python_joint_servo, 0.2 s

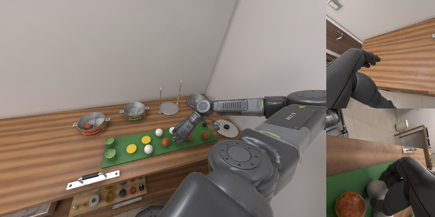R joints 71 111 -96 122 132 -49 -123, 252 -384 34, 40 6 -91, -14 99 0, 22, tips 15 20 124, 16 72 125, 6 44 72, -10 40 63, -21 39 57. L joints 111 46 -53 98 79 -114 45, 453 250 434, 0 0 -100, -100 0 0, 96, tips 15 12 123, 21 -106 124, 4 -106 125, -13 -107 122, -28 -104 102. Torso joints 264. Base. Head -46 38. Camera 83 -63 543, 51 -57 -65, -72 -70 5
right.servo_j([1.242, 1.935, -1.672, 2.134, 2.300, -0.848, -2.146])
right.gripper.move(0.022)
right.move_thumb(0.015, 0.020, 0.124)
right.move_index(0.016, 0.072, 0.125)
right.move_middle(0.006, 0.044, 0.072)
right.move_ring(-0.010, 0.040, 0.063)
right.move_little(-0.021, 0.039, 0.057)
left.servo_j([1.946, 0.807, -0.928, 1.705, 1.379, -1.982, 0.786])
left.gripper.move(0.096)
left.move_thumb(0.015, 0.012, 0.123)
left.move_index(0.021, -0.106, 0.124)
left.move_middle(0.004, -0.106, 0.125)
left.move_ring(-0.013, -0.107, 0.122)
left.move_little(-0.028, -0.104, 0.102)
torso.move(0.264)
base.move(0.000, 0.000, 0.000)
head.move(-0.801, 0.661)

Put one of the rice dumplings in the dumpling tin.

right.servo_j([1.249, 1.959, -1.628, 2.149, 2.303, -0.884, -2.111])
right.gripper.move(0.007)
right.move_thumb(0.015, 0.026, 0.123)
right.move_index(0.015, 0.066, 0.124)
right.move_middle(0.006, 0.044, 0.069)
right.move_ring(-0.010, 0.040, 0.060)
right.move_little(-0.021, 0.039, 0.056)
head.move(-0.799, 0.661)
